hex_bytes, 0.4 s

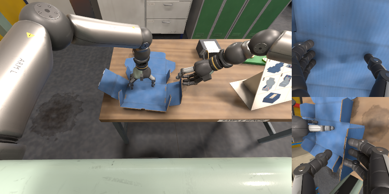R 181 483 412, -61 77 16, 79 61 10, 33, tips 0 -27 145, 23 24 147, 0 24 146, -23 11 142. L -20 591 459, 0 100 1, 100 0 -3, 103, tips 0 60 145, 23 -61 146, 0 -60 146, -23 -61 146. Base. Head -1 58. Camera 610, 0 85 53, 100 0 0

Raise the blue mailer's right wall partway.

81B59392C8047E67FDBAD80080080080080080080080080080088283A7FE8057FF8008008004D980080C7FE800800800800800800800800800800800800800800
